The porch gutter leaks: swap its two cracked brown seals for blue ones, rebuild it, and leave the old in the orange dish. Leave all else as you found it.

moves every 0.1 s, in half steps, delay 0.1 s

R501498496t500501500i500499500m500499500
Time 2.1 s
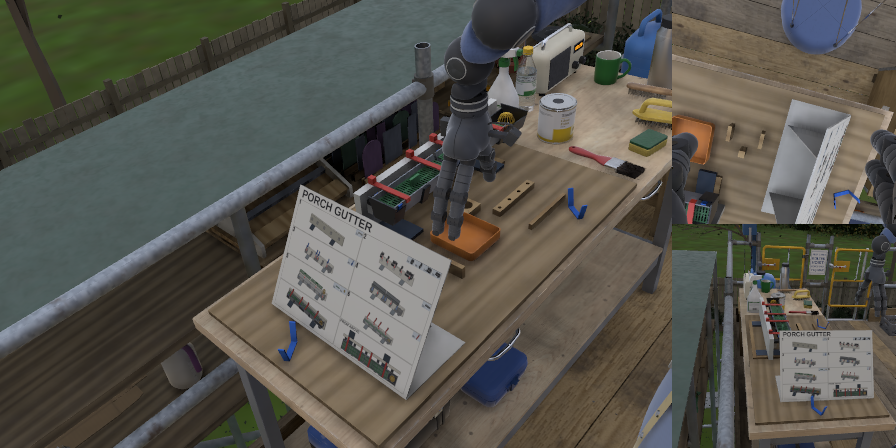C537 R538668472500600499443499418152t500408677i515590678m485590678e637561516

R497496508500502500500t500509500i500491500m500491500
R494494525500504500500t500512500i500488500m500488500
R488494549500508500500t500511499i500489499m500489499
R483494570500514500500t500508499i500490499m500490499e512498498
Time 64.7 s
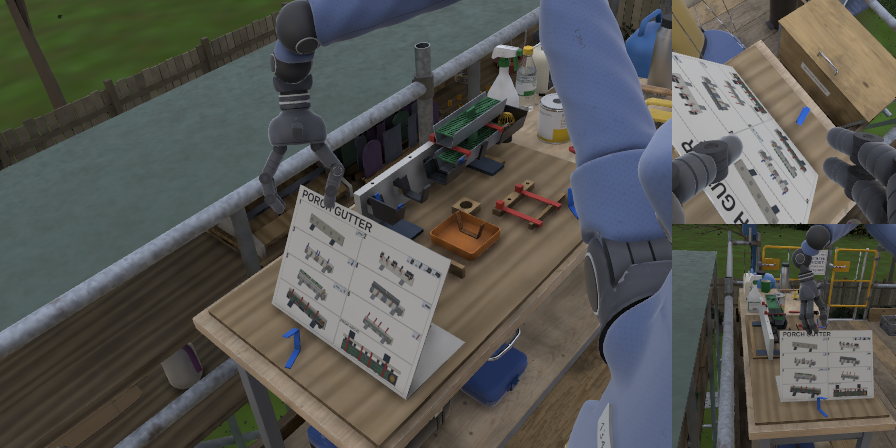C537 R459674492497592460400495496072t500452677i515547678m485547678e576570509

R451510415527500494500t500512500i500488500m500488500
R458536424529500495500t500512500i500488500m500487500e407460449
R466560436529500495500t500503499i500497499m500497499e402476454
R474580449529500495500t500506499i500495499m500495499e400510478
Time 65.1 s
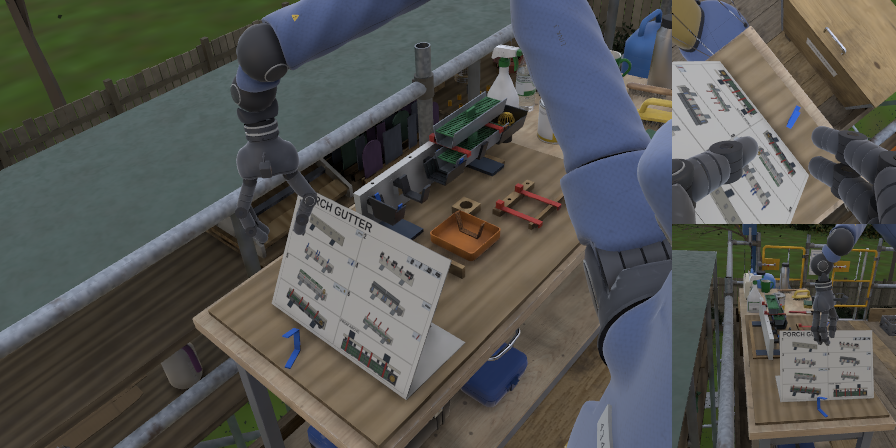C537 R449678475502598480400501496044t500466677i515533678m485533679e558560498

R481590465531500495500t500501500i500499500m500499500e397522483
R488596474531500495500t500505500i500496500m500496500e394516469
R492596476529500495500t500501500i500498500m500498500e388510454
R495596481529500495500t500502500
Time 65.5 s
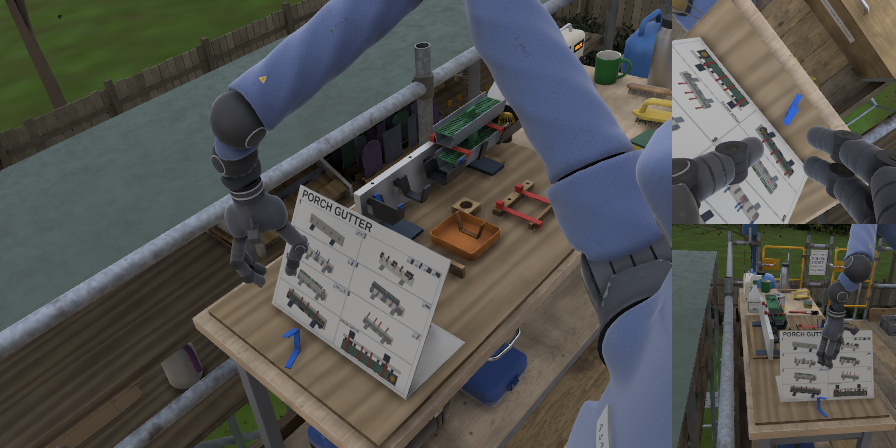C537 R444698467507600502400507497037t500470676i515530678m485529678e535560491

R496598485531500495500t500499500i500499500
R498596489527500494500e393560475
R499588492523500496500e407572489
R502570498514500498500e435566504
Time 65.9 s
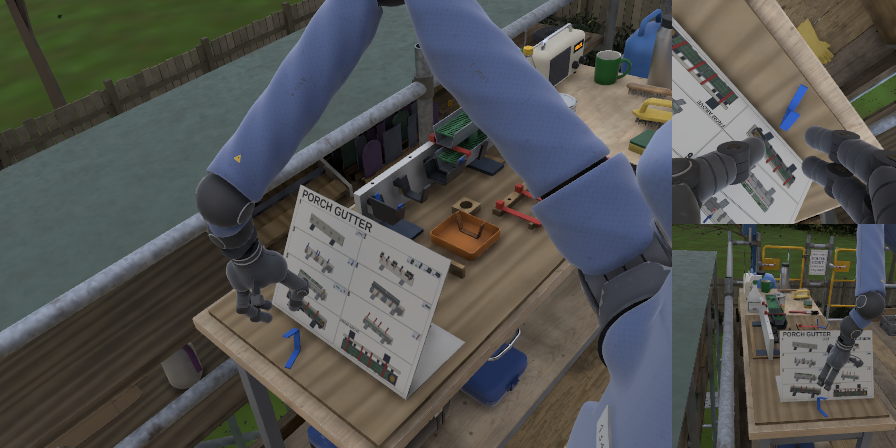C537 R443720464512596524401513499034t500471676i515528678m485528678e510566480

R505548497508500499500e459560516
R505524497504500501500e481544519
R502506498
hold
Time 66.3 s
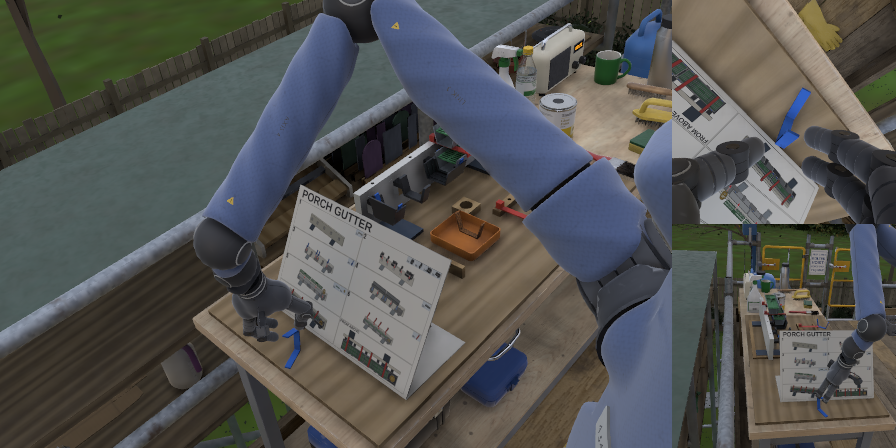C537 R443732465514594531401515500035t500471676i515528678m485528678e501577482

hold
R501512496500498500500t500503500i500497500m500497500e493530519
R503526496500494500500t500504500i500496500m500495500e489552531
R502530498t500501500i500500501m500499500e486546522
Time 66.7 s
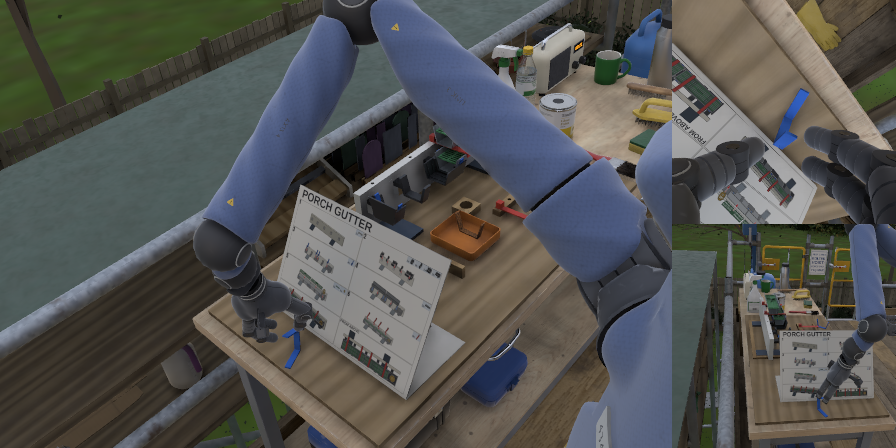C537 R443733464513594531401514499034t500471676i515527678m485528678e501579483

R502524498t500503499i500498499m500498499e487530508
R501514496t500502500i500498500m500498500e489518502
R503508496t500504499i500497499m500497499e491514503
Rt500507498i500494499m500494499e495510503
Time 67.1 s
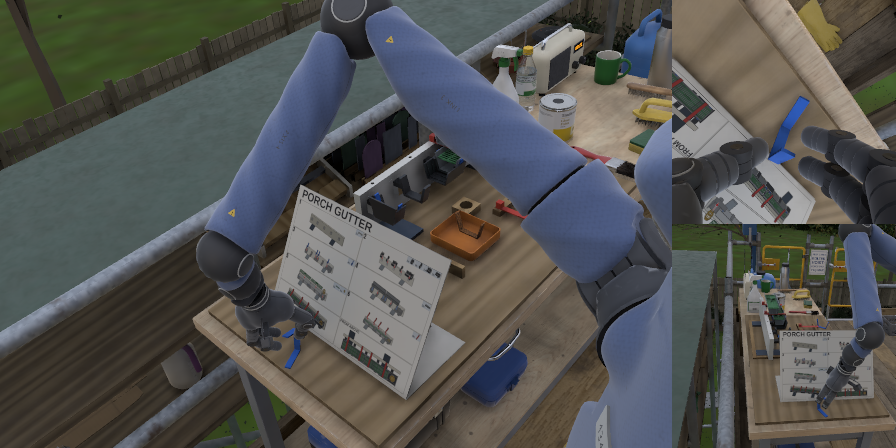C537 R443738464513594531401515498028t500474676i515525678m485525677e499585485

Rt500499500i500501500m500501500
Rt500501500i500499500m500499500
Rt500499502i500499501m500499501
Rt500502501i500497501m500497501
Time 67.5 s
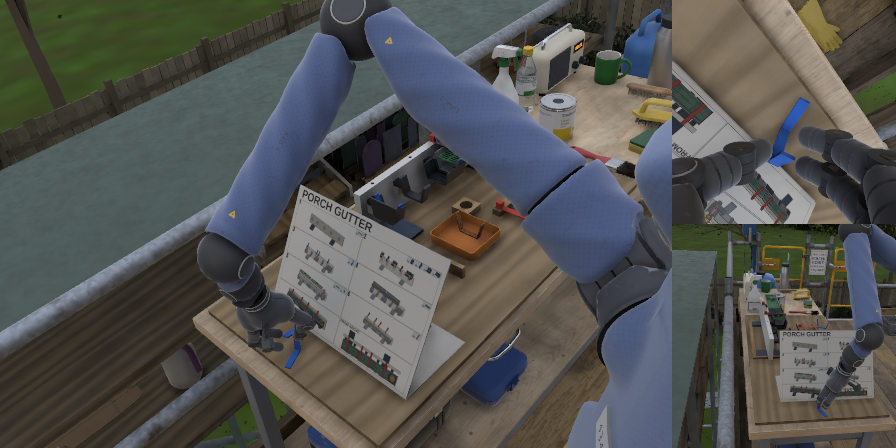C537 R443739464513594531401514497021t500478675i515522677m485522677e498585486

Rt500503501i500496501m500497501
R502498498502500500500t500504500i500495500m500496500
Rt500505500i500495500m500495500
Rt500505500i500494500m500495500
Rt500505500i500495500m500495500
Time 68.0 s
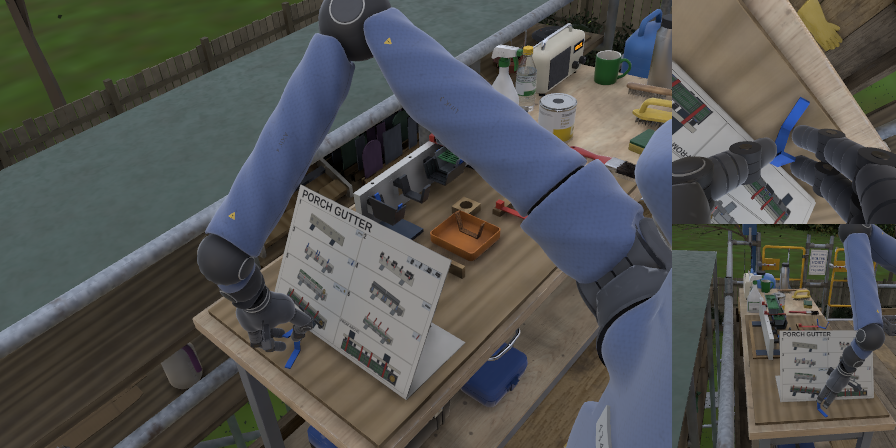C537 R443740464513594532401514498011t500483676i515516678m485516678e498585485

Rt500505500i500494500m500495500
Rt500499500i500494500m500500499
Rt500501499i500498499m500498499
Rt500506498i500498498m500495498
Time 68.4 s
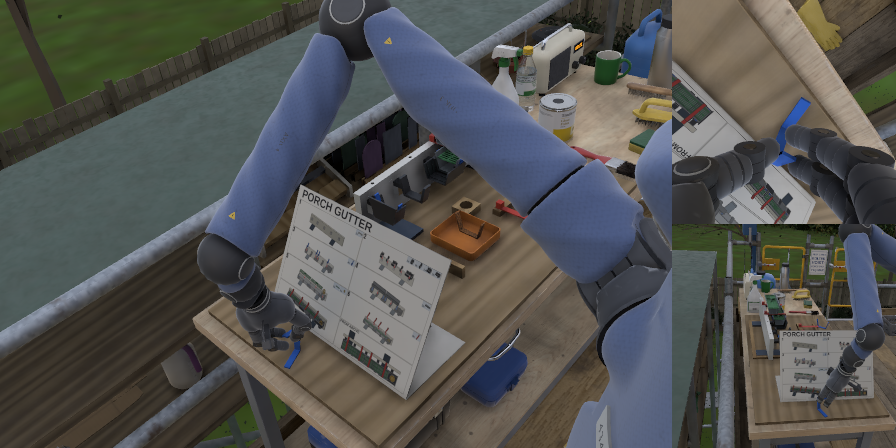C537 R443739464513594532401514498005t500485677i515510678m485515679e498585485

Rt500511496i500496497m500491497
Rt500513495i500494497m500489496
Rt500510496m500488496
hold
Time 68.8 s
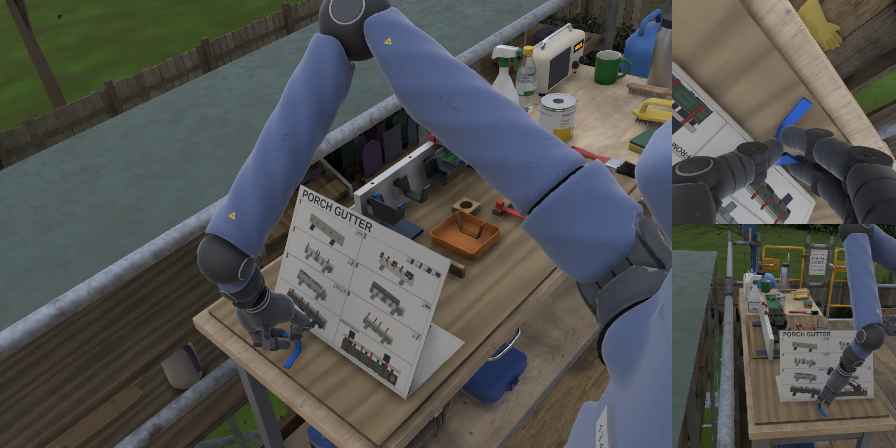C537 R443739465513594532401514498000t500488676i515505675m485515679e498585485

Rm500487495
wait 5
R501488496
R501480496
R502472498
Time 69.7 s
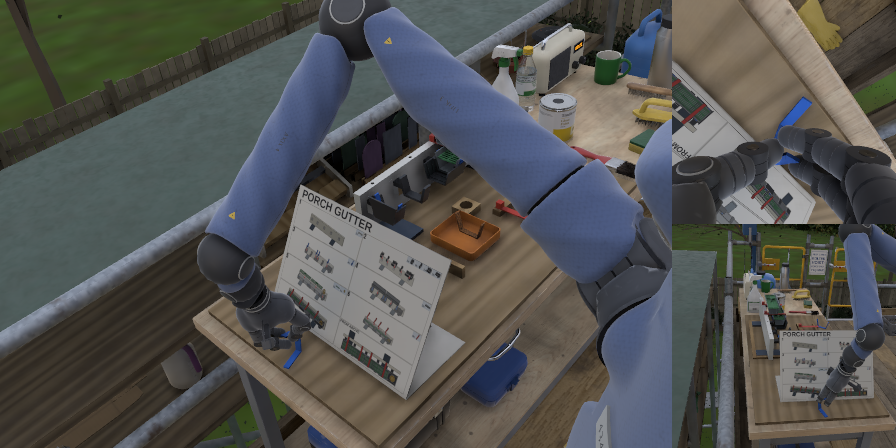C537 R443739465513594532401514498000t500488676i515504675m485516679e498585485

R504468499
R502466498
R501468496
R501476496
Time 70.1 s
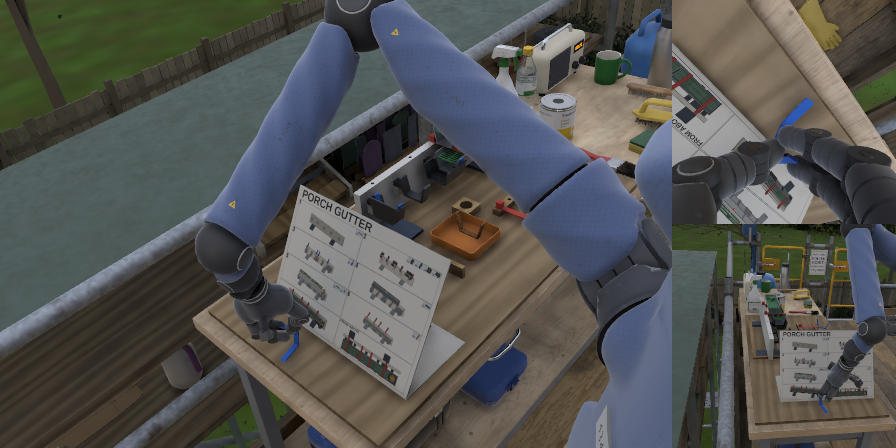C537 R443733465513594532401514497000t500489675i515504675m485514678e501581485

R502482498
R502490498
hold
hold
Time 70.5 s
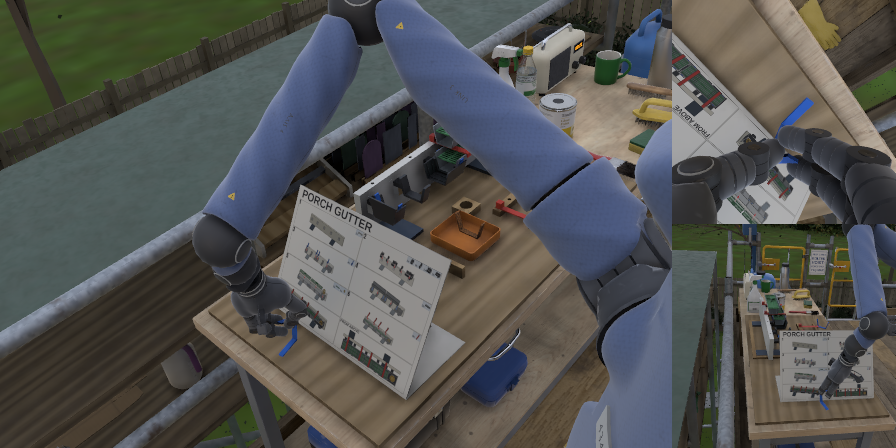C537 R443729465513594532401514497000t500489675i515504675m485514678e503579485

hold
R502476498498500502500
R504450499t500506498i500499500m500489496
R508422499495502503500t500505498i500500501m500490497
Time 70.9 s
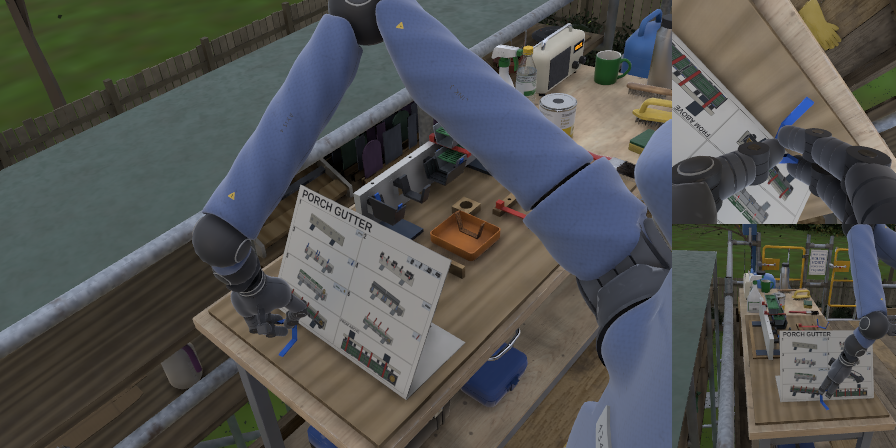C537 R443728465513594531401514497000t500489675i515504675m485514678e504578485

R510402502493502505500m500491497
R515392505491504507500t500505498m500490496e585470536
R523390508491504509500
R533392511488504510500
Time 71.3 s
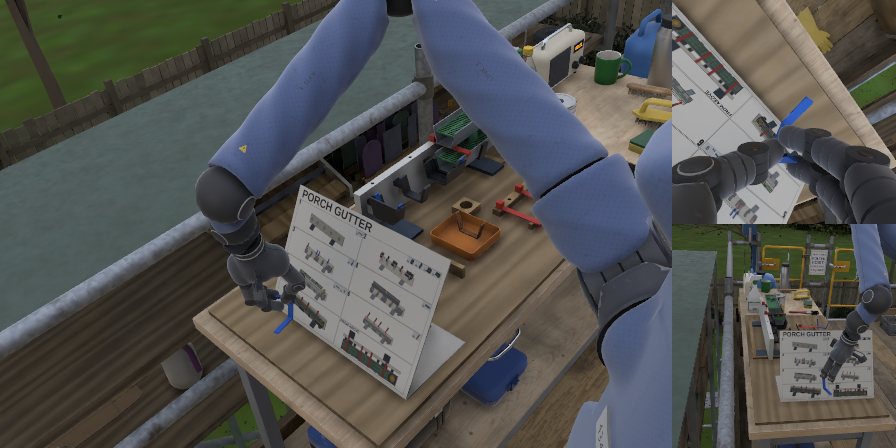C537 R444709465509596526400510498000t500489676i515504676m485514679e519570490

R540396515488504510500
R549404520486506510500
R555412523486506510500
R561424526488504510500e616536559
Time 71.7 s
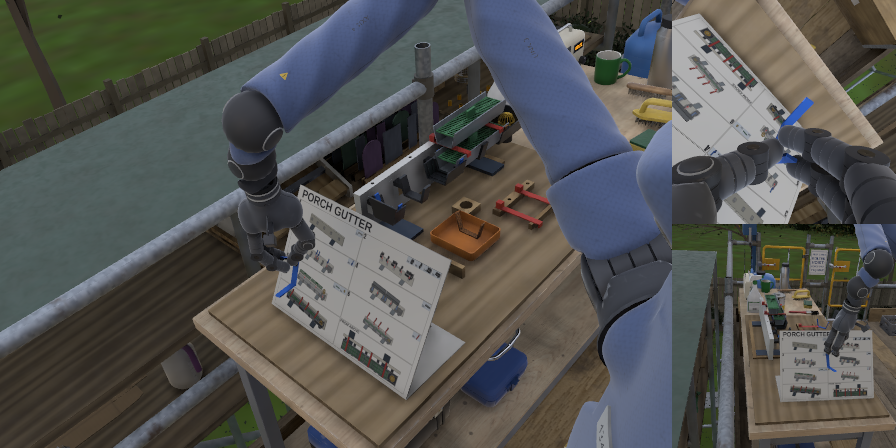C537 R452687469501599517400501501000t500488676i515504676m485513678e545567500

R565436527489504508500
R563450524489504506500
R553464521491504507500
R548474518493504505500
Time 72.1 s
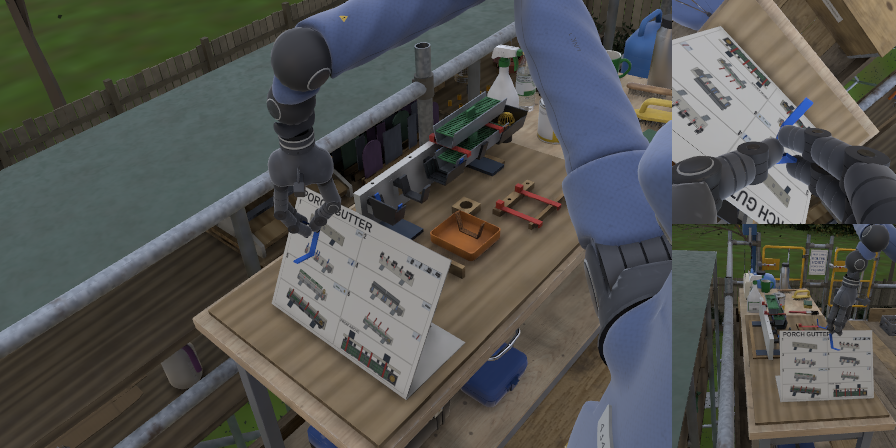C537 R464674474494599509400494504000t500488676i515504676m485513678e570576512

R548478518495502503500e561540526
R546478518495502503500e564528516
R546482516495502503500e565522510
R544486515495502503500e565526510
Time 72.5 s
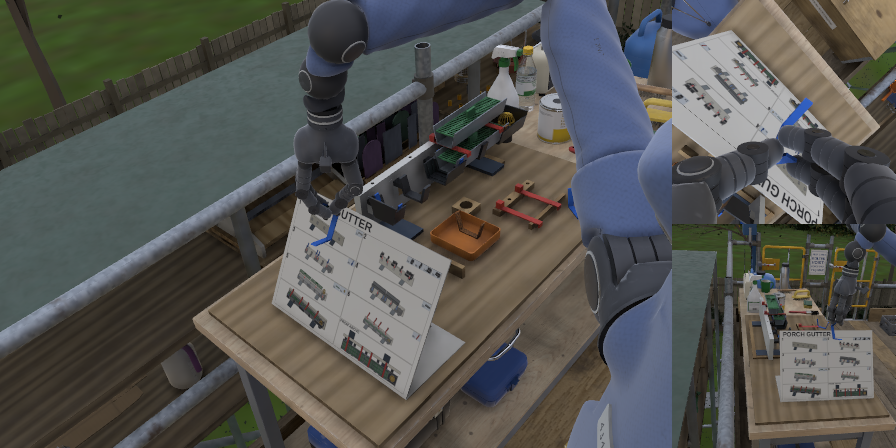C537 R475668480489599503401489507000t500488676i515504676m485513678e585584518

R542488517495502505500e564526508
R542488517493502505500e564526506
R544488515493502503500e562528506
R544492515495502503500e560530504
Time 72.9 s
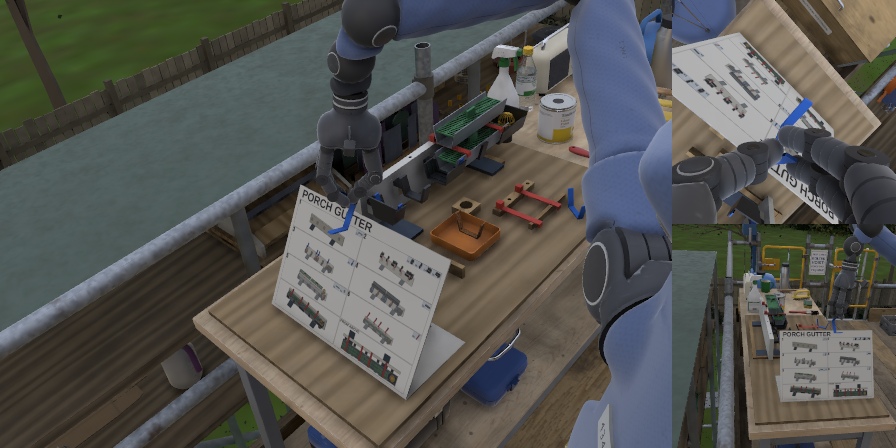C537 R483665483485599499401485508000t500488676i515504676m485513678e600589519

R542494515495504503500e563522498
R542494515495502503500e566514492
R542494515495502505500e569510487
R546494518495502505500e578500478
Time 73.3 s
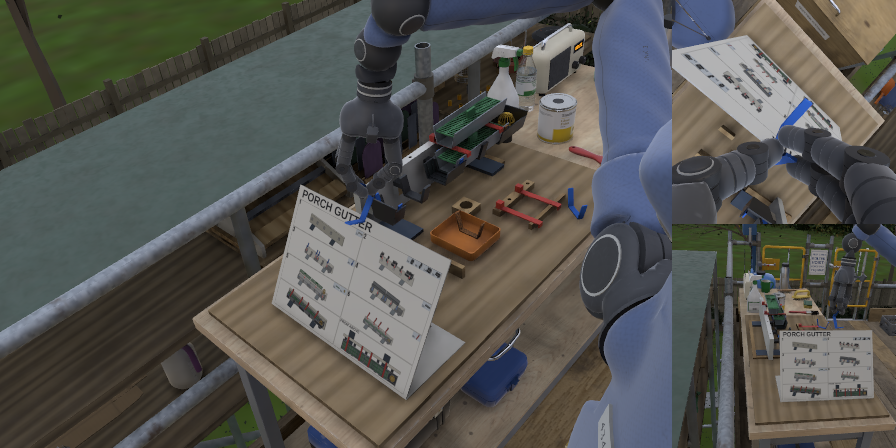C537 R493664488482598494402482511000t500488676i515504676m485513678e614593518

R553494521493502505500e589486464
R558496519491502507500e597480453
R559498522491504507500e598476445
R567498527491504509500e601480437
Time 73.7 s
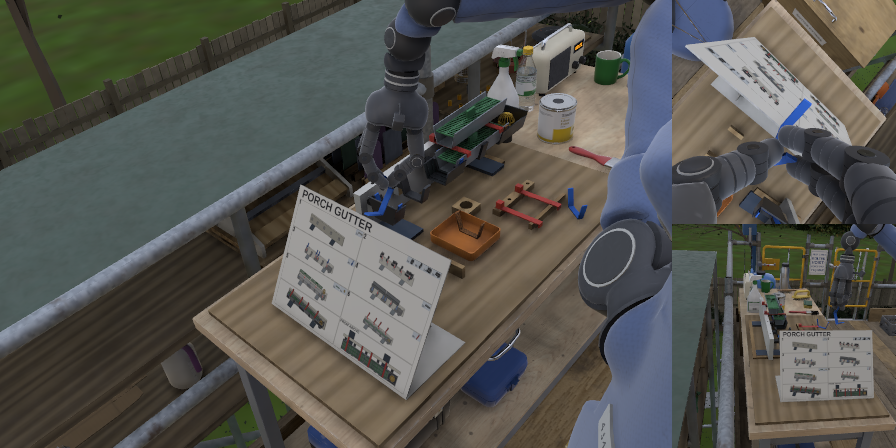C537 R504664492477597489403479514000t500488676i515504676m485513678e633590510

R576498530491504509500e605502442
R586498534490504511500e606526448
R593500537488504512500
R599506540486504512500
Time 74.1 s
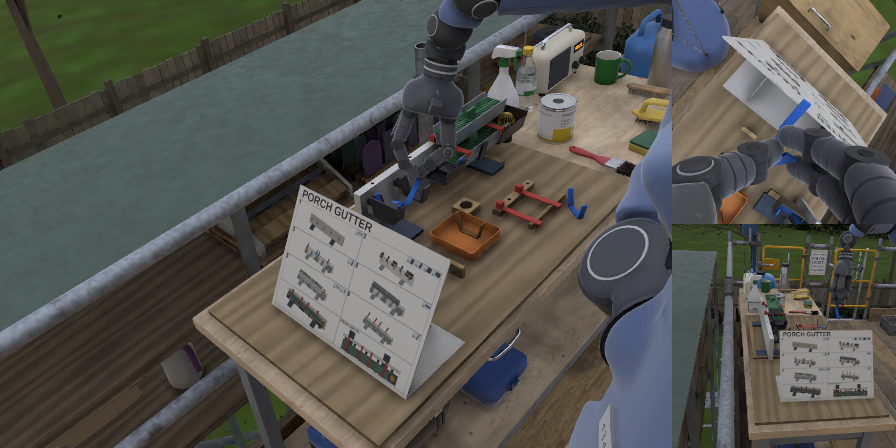C537 R519664499470594483405473518000t500488676i515504676m485513678e656590497

R602514543486506512500
R599522542486506512500
R597532538486504510500
R593544537486504510500
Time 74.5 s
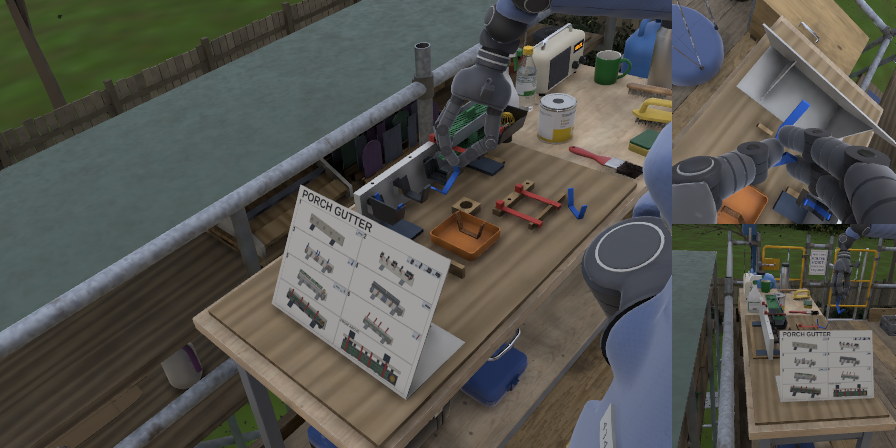C537 R540667509460588474409466525000t500488676i515504676m485513678e678600484

R585556536486504510500
R578566533486504512500
R571578528486506510500
R563586524488506510500
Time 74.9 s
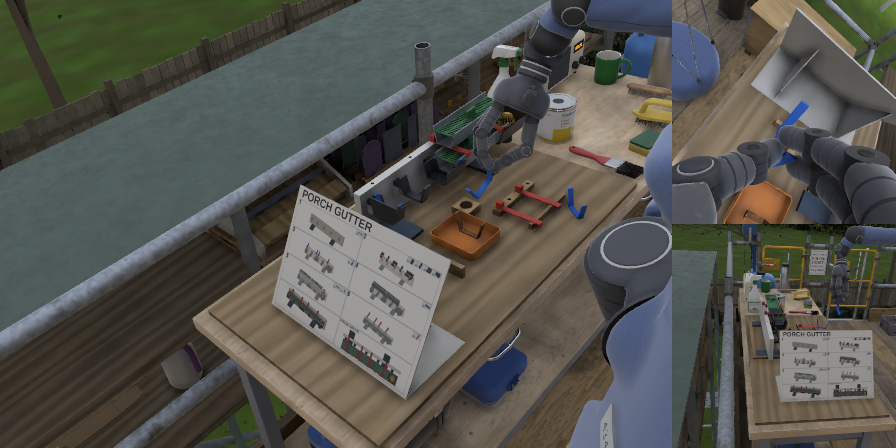C537 R557677516453581467413462531000t500488676i515504676m485513678e691609474

R549592520488504510500
R542596517486504510500
R534602514486506510500
R527606510488506510500
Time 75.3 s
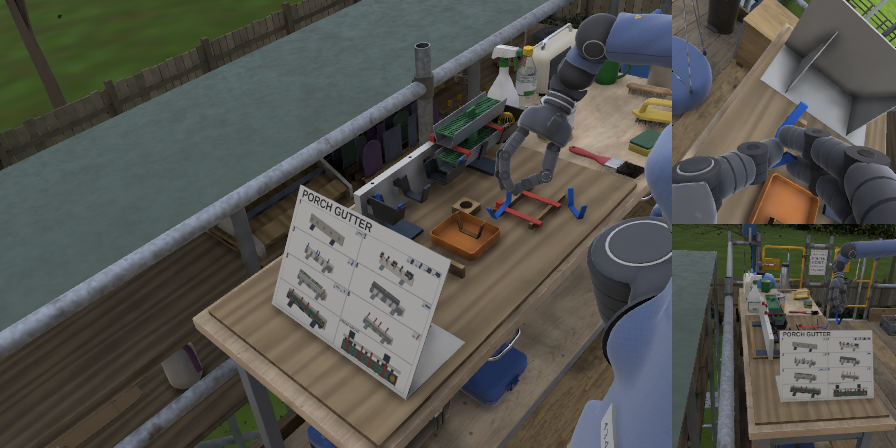C537 R571699522443571459419457539000t500488676i515504676m485513678e696620471

R519606507491504509500e497550522
R515604505491504507500e488542526
R510604502493504505500
R504594501495502505500
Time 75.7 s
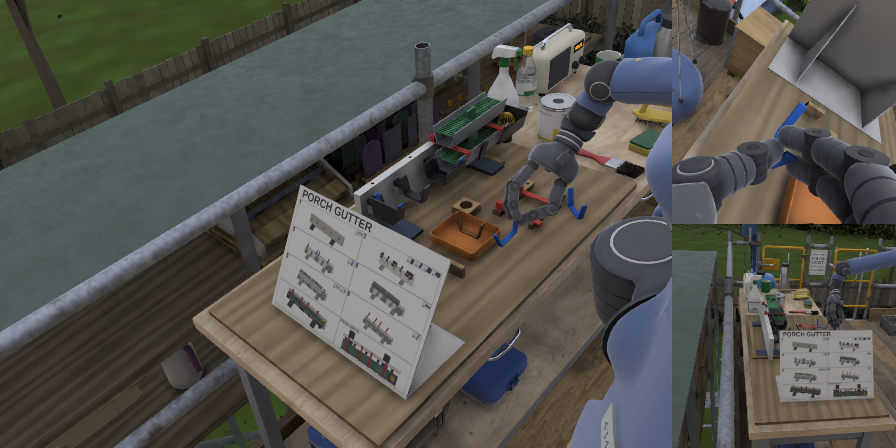C537 R576722524436562455423455546000t500488676i515504676m485513678e697632473

R502572500497502504500
R500546498
R499518496
R501502496500500498500
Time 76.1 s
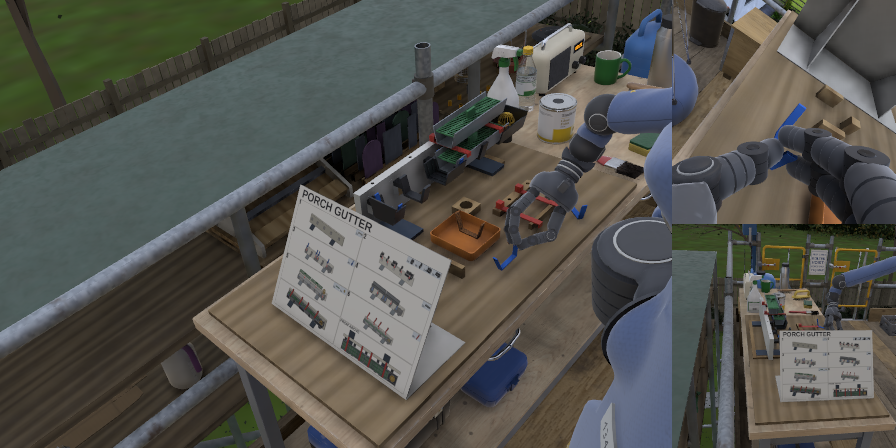C537 R577738524433558453426454549000t500488676i515504676m485513678e696641477

R500496498
hold
hold
hold
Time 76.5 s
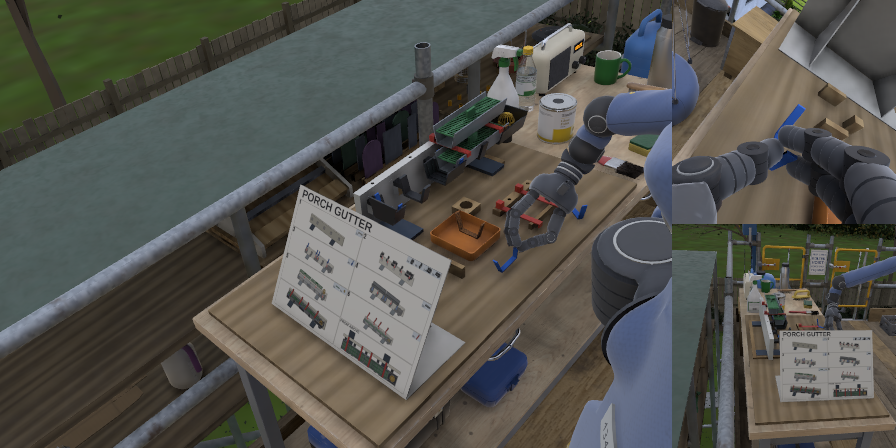C537 R577739524434559454425455549000t500488676i515504676m485513678e696640477

R498498500
hold
hold
hold
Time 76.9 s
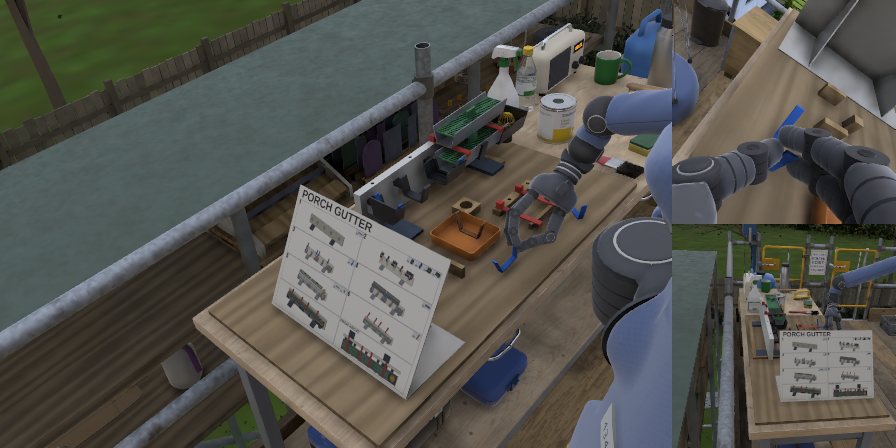C537 R576739525434559454425455549000t500488676i515504676m485513678e695640477

R498508498
R498518498
R498520498
R500516498
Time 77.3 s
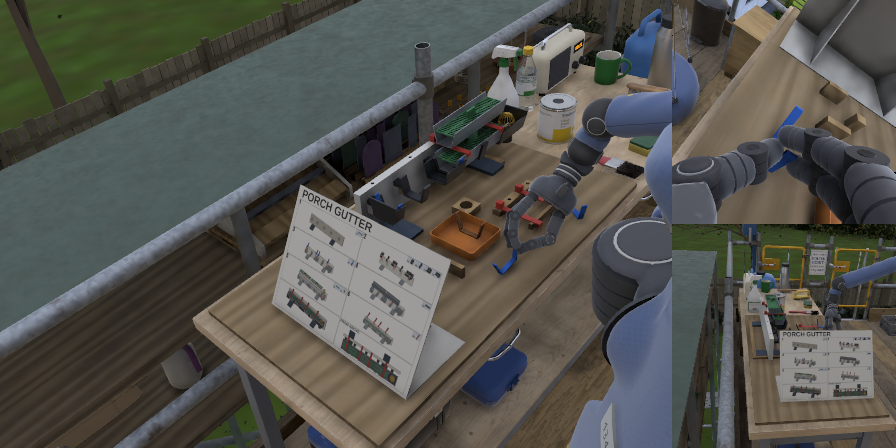C537 R576741524434559454425455549000t500488676i515504676m485513678e695641478

R500512498
R498508498
R498506498
R498504498
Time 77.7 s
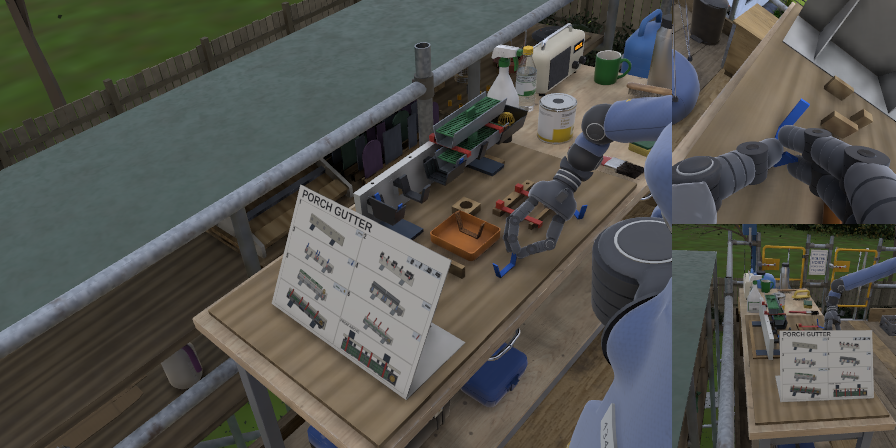C537 R576745525434559454425455549000t500488676i515504676m485514678e695643479

R498502498
Rt500504499m500492498
Rt500501499m500497499
Rt500499500i500501500m500501500
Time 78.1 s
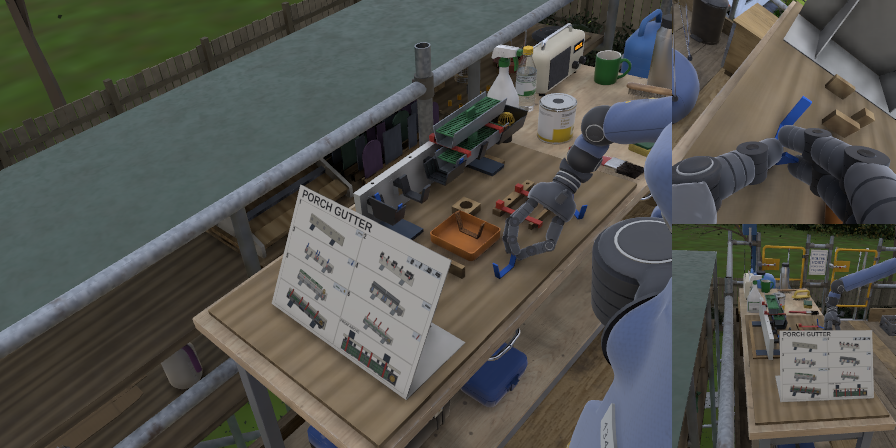C537 R576746525434559454425455549000t500488676i515504676m485515679e694643479

Rt500498500i500503500m500502500
Rt500497500i500504500m500503499
Rt500496500i500505500m500503499
Rt500487500i500516501m500511499
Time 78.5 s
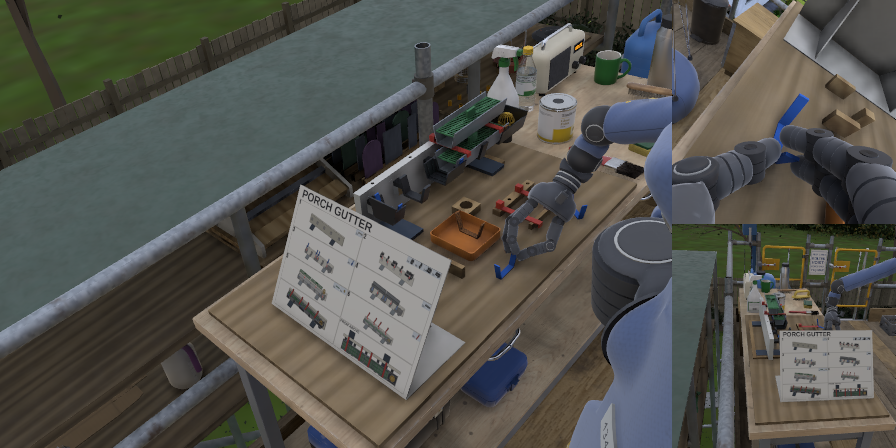C537 R576746525434559454425455549003t500486676i515505676m485517679e694643479

Rt500488500i500518502m500509500
Rm500506500
Ri500508501
hold
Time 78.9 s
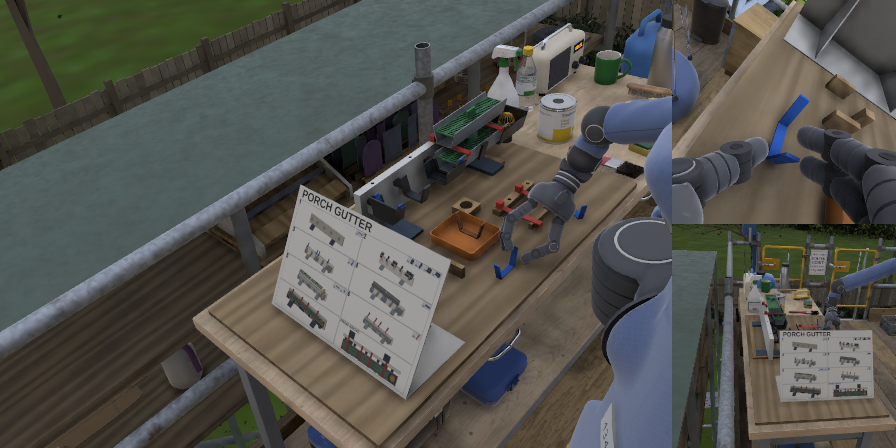C537 R576746524434559454425455549029t500473676i515523677m485527678e694643479

hold
hold
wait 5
R500484498502498500500
R498472498502492498500
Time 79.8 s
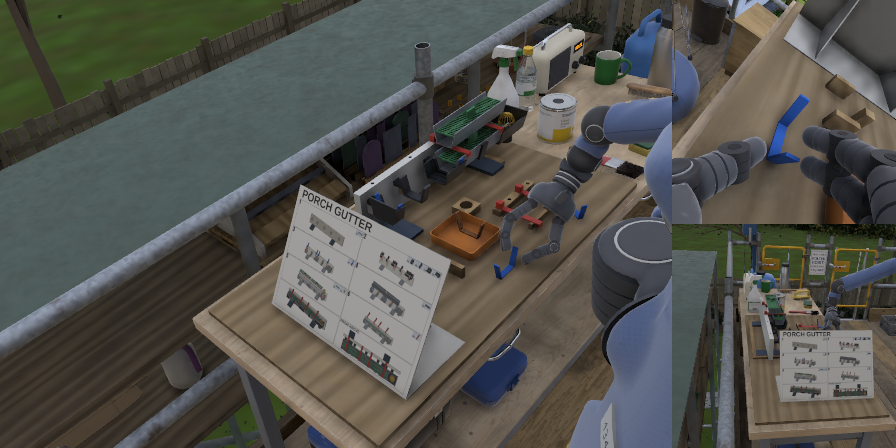C537 R576746524434559454425455549032t500472676i515526678m485527678e694643479

R498470500507482495500
R496478499511472492500t500495500i500505500m500504500
R494482499512468490500t500487500i500513500m500513500
R492484499511466492500t500480500i500521500m500520500
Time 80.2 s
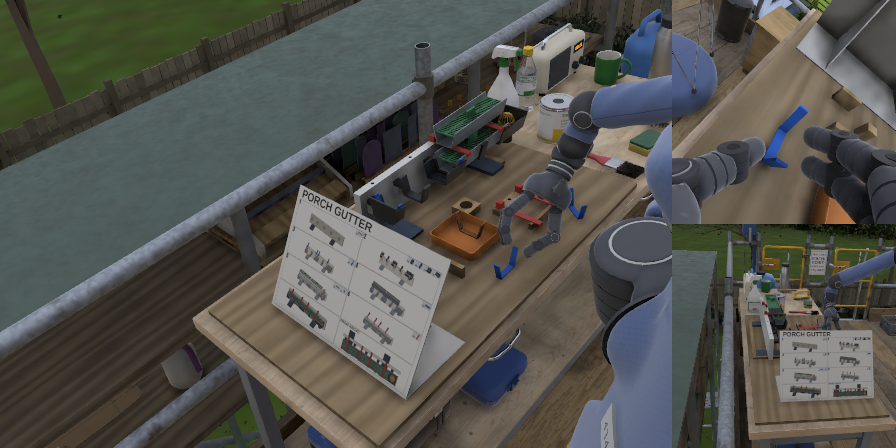C537 R576741524444565448417456534036t500470676i515528678m485529678e689632484

R492486497511466492500t500476500i500525500m500525500e421442562
R493486495509468491500m500518500
R495486495510468489500
R493486495512466490500
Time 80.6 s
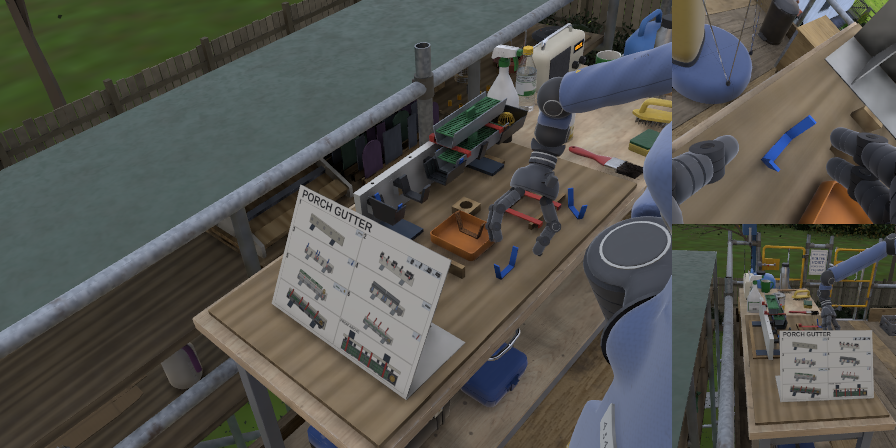C537 R575738524462572442409460509086t500445677i515553678m485554678e674618495

R491488492511466492500
R491488492511468492500
R491488492511468492500
R489490492511466492500
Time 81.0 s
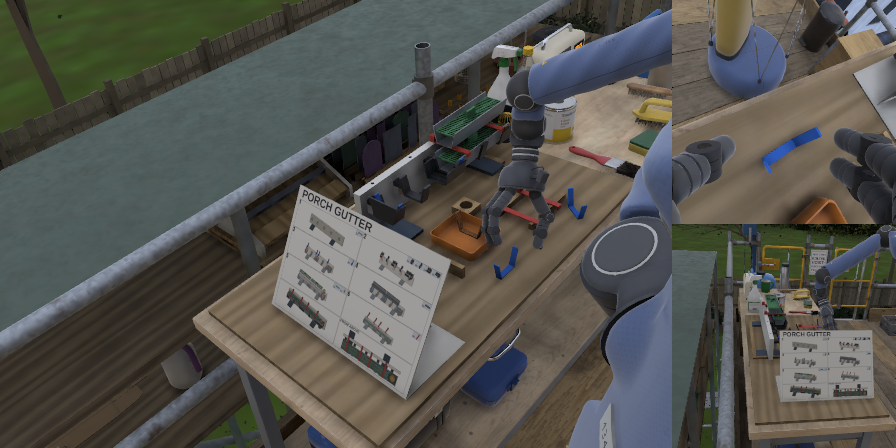C537 R574736523482579442408466483089t500443677i515555678m485555678e660607503

R489492490512466490500
R489494490512468490500
R490496488511468492500
R490496488511468492500
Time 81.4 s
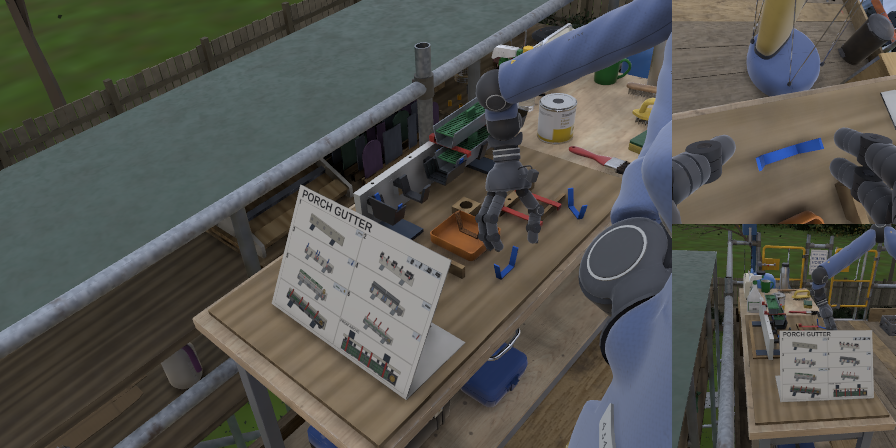C537 R572735522502585447413475457089t500443677i515555678m485555678e647600508

R489496490511468492500e435482524
R490498488511466492500e424472522
R490498488512466490500e418464519
R490500486512468490500e421468516
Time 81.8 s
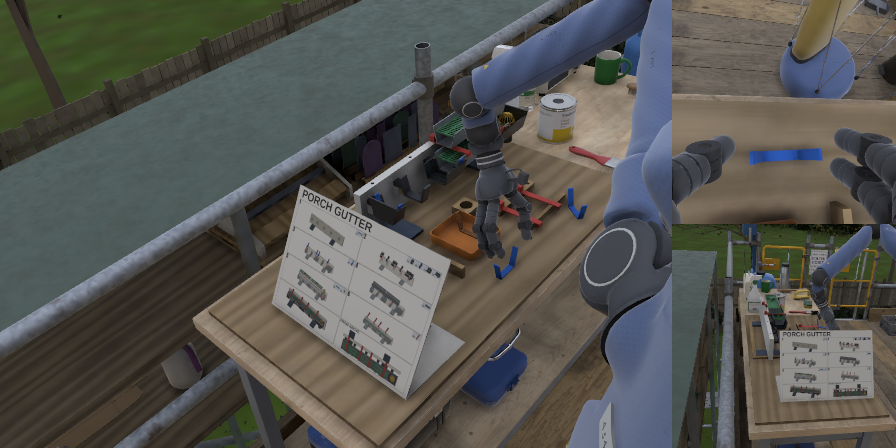C537 R570735520519588457425485435089t500443677i515555678m485555678e635595512

R490506488509472493500e439488516
R494510489507478495500
R497506493505488497500
hold
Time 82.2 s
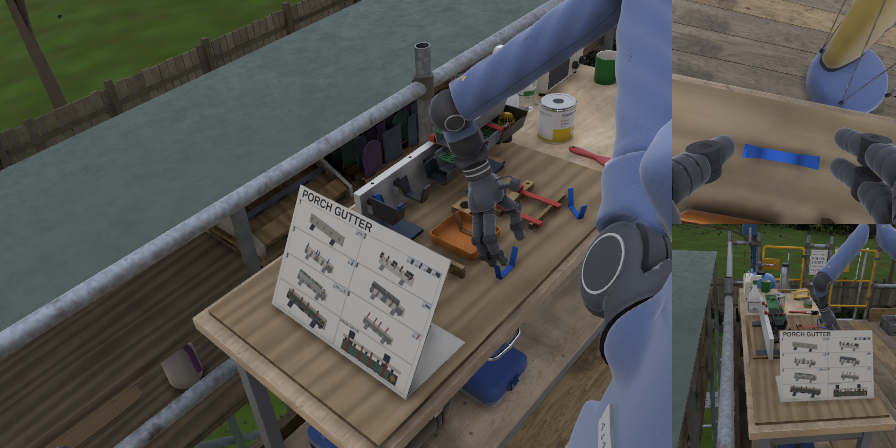C537 R568737518531589467438493422090t500443677i515555678m485555678e623590514

hold
hold
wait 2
R504498499
hold
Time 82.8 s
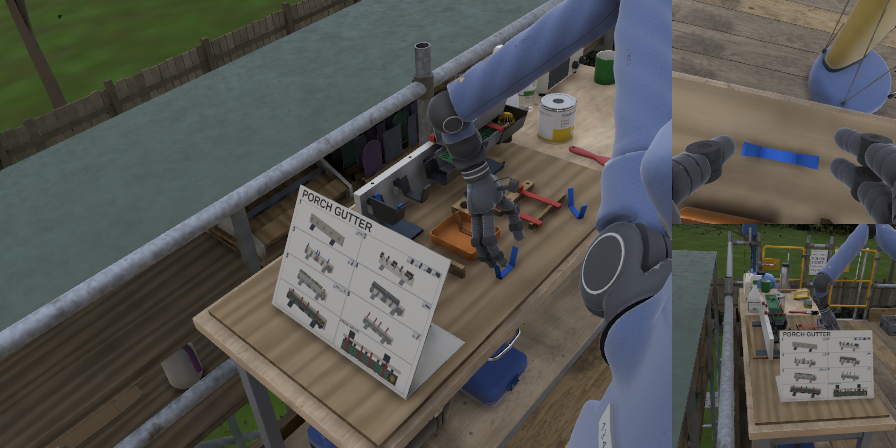C537 R568737518532589468439494421090t500443677i515555678m485555678e622591515

hold
hold
R503506496
R503516494
R503520494
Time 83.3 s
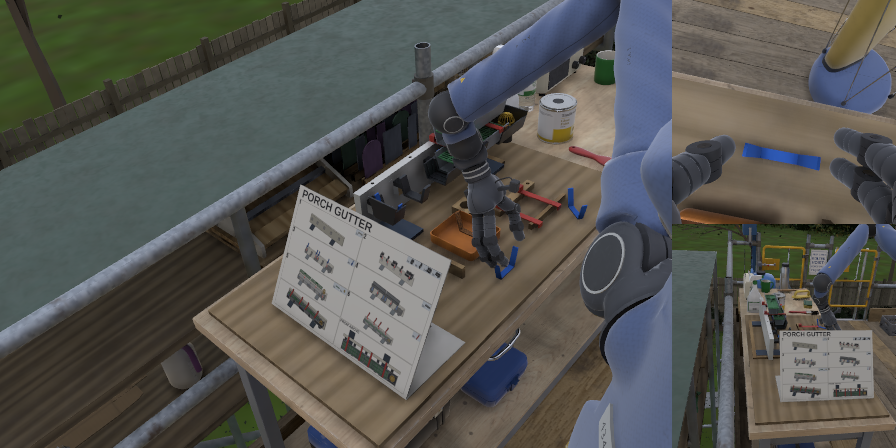C537 R568738518532589468439494421090t500443677i515555678m485555678e622591515

R501516496
R500510498
R502504498
hold
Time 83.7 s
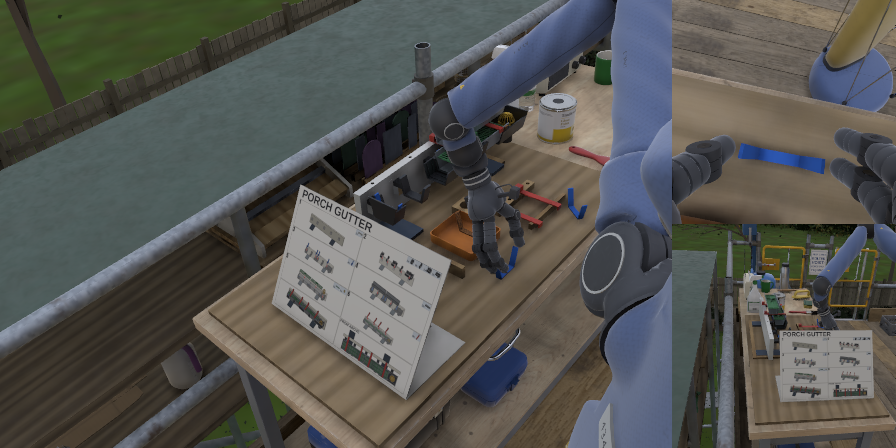C537 R568742518532589468439493421090t500443677i515555678m485555678e621593516

R503498496
Rt500504500i500495500m500496500
R500498498t500505500m500495500
Rt500505500i500495500
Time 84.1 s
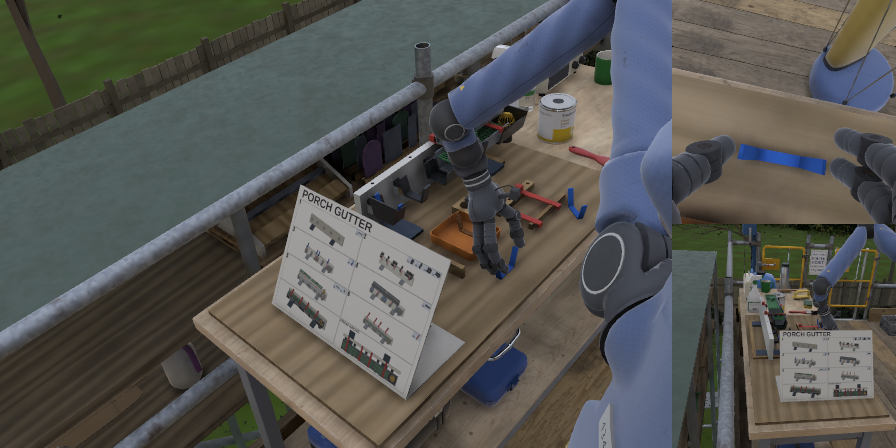C537 R568742518532589468439494421088t500444677i515555678m485555678e621593516

Rt500501500i500499500m500499500
Rt500504500i500496500m500497500
Rt500501500i500499500m500499500
Rt500505500i500496500m500496500
hold
Rt500505500i500496500m500495500
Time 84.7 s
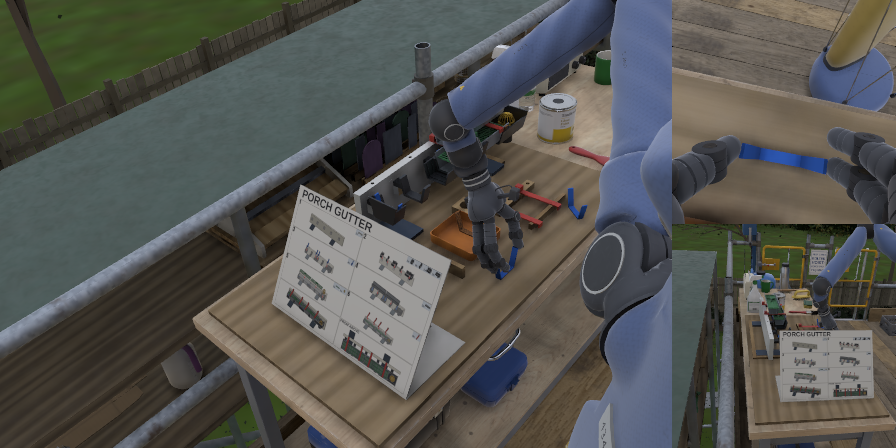C537 R568743518532589468439494421077t500450677i515548678m485551678e621593516

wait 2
Rt500502499i500500501m500496499
Ri500501500
Rt500501500m500497500
hold
Ri500501500
R503484496
R502468498500502500500
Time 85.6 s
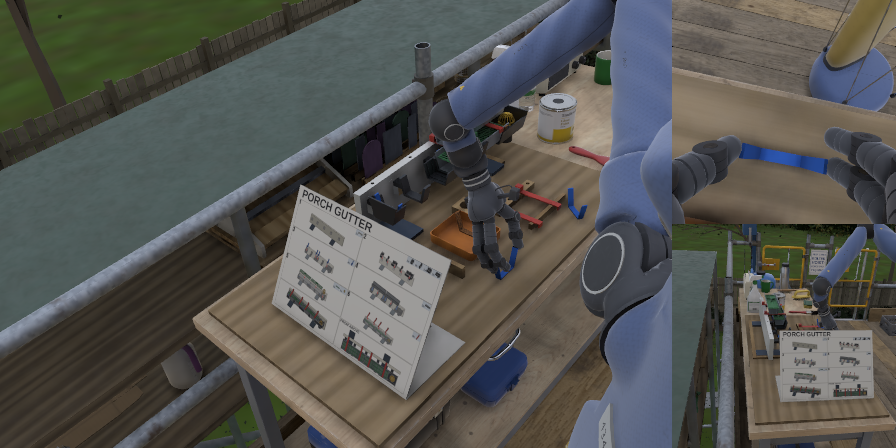C537 R568743518532589468439494421076t500450677i515546678m485551678e621593516

R502448500500508500500t500501500e505470485
R499432504500516500500e496444473
R498422512500526500500t500501500e503442468
R495422519500532500500
